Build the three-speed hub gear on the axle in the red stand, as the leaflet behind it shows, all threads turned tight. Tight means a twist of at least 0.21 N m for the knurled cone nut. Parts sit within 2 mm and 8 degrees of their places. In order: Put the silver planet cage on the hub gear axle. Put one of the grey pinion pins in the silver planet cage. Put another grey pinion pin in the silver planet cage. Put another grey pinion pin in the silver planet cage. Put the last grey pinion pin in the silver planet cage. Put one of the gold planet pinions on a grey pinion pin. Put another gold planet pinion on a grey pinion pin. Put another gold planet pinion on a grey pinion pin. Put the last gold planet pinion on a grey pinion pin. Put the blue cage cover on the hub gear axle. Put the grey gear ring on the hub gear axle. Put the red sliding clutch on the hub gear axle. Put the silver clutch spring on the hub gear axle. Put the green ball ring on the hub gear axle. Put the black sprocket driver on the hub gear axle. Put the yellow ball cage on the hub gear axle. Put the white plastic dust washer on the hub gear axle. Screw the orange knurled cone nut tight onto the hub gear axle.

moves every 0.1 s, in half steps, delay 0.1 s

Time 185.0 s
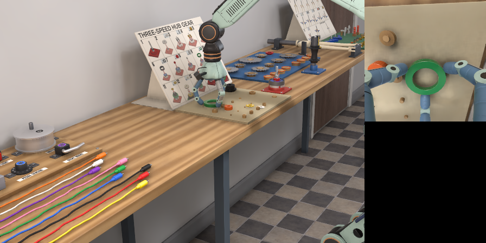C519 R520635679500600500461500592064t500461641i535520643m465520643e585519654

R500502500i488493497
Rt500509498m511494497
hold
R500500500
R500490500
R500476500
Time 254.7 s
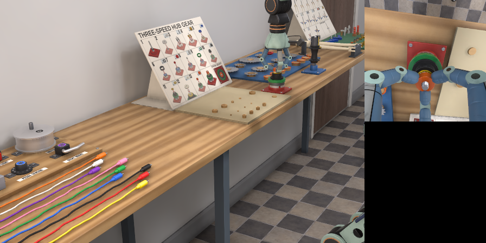C519 R583620723500600500406500465022t500481632i517509632m484509632e620498670

R500498500500612500500
R499498498500612500500t500508496i488493492m511494493
R499498498500612500500t500506496i490494493m509495494
R499498498500610500500t500507496i489494493m510494494
R499498498500612500500t500508495i487493491m511493492
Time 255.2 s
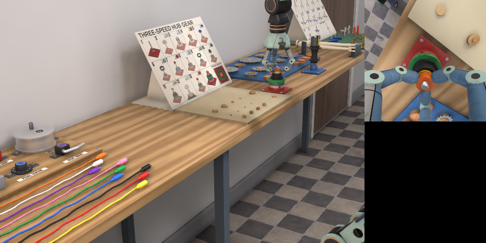C519 R583620723500600500424501564022t500480632i517509633m484510632e620498670

R499498498500614500500t500509494i486493490m512492491
R498498499500614500500t500510494i485493490m513491491
R498498499500610500500
R498498499500612500500m512490491
R499500498500612500500
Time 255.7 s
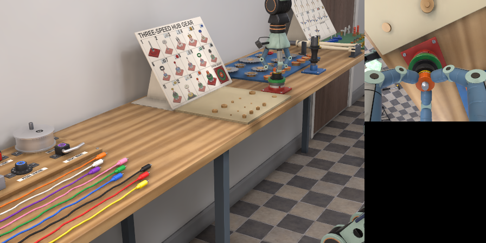C519 R583620723500600499508501600022t500481632i518507632m485512632e620498670

R500500500502614499500i484497491m510485490
R499500498502614499500
R499500498500612500500i483499490m509484489
R500500500500608500500
R500500500500586500500i482501490m509482489
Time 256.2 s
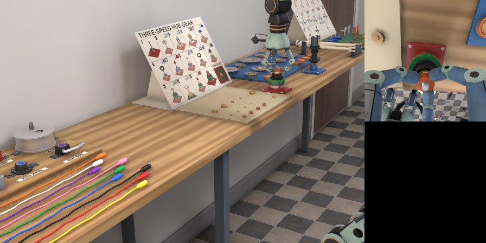C519 R583620723500600500591500541022t500481632i518505632m486514632e620498670

R499500498500560500500
R499500498500534500500i482502490m508479489
hold
Ri486498492m506478489
hold
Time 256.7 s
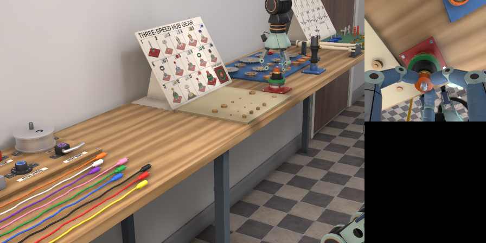C519 R583620723501600500600499494022t500480632i515509631m488515632e620498670

Rt500508496i490497495m506484492
Rt500503499i496499499m502495498
Rt500499500i501500500m499501500
Rt500497500i502502500m497501500
R497500497t500494500i504502499m495502500
Rt500488501i512507500m486504500
Rt500491501i513507500m487501500
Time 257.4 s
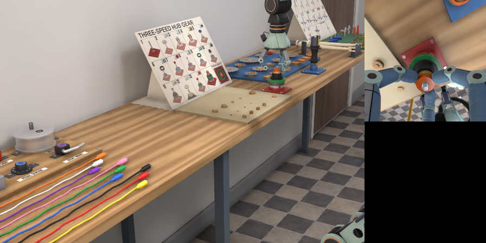C519 R583620723500600500600500494031t500475632i519511632m484518632e620498670

Ri508505500m491499500
Rt500499499i502501500m496498500
Rm499498500
R500498500i499499501m499499500
R500492500
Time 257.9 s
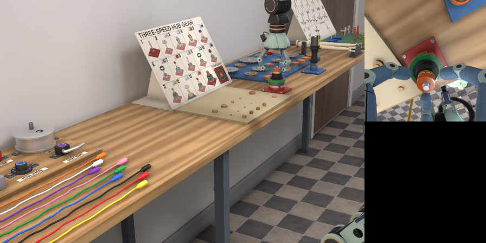C519 R583620723501600500600499494048t500468632i528516632m473517632e620498670

R500482500
R500466500
R500450500
R502436499
R502426499
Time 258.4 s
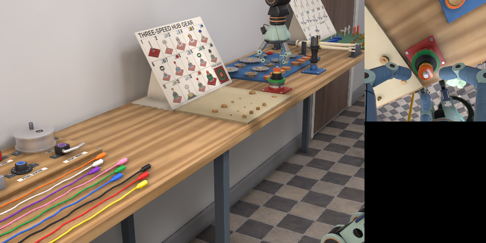C519 R583611723500600500600500494048t500468632i528516633m472516633e622495667

R500432500
R500444500
R500462500
R500478500
R498490501
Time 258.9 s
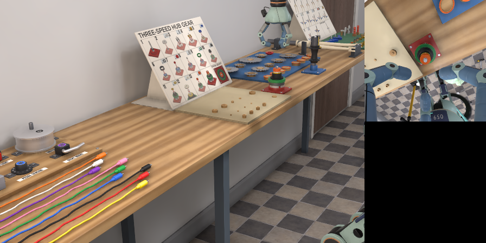C519 R583595723500600500600500494048t500468632i528516633m472516633e627489661

hold
hold
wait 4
R500502500
hold
hold
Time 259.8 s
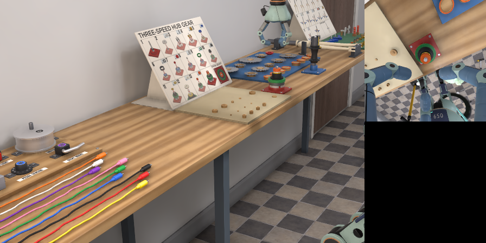C519 R583595723501600500600499494048t500468632i528516633m472516633e626489661

hold
hold
hold
hold
hold
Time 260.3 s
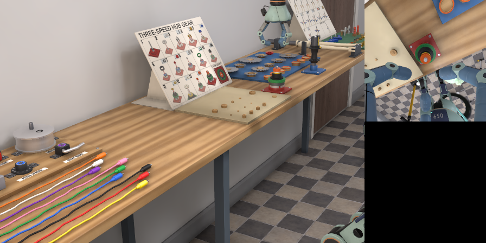C519 R583595723501600500600499494048t500468632i528516633m472516633e626489661

hold
hold
hold
hold
hold
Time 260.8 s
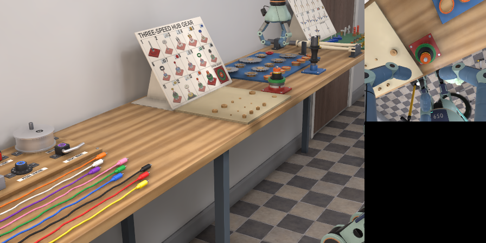C519 R583595723501600500600499494048t500468632i528516633m472516633e626489661

done
